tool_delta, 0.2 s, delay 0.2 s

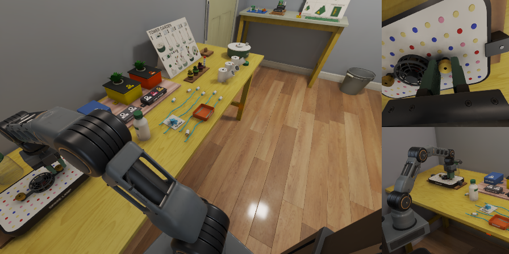R -473 520 346, 0 100 0, 63 0 78, 22. Base. Camera 588, 0 69 72, 100 0 0

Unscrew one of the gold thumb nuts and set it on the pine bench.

R499499499500500516515 B500500500
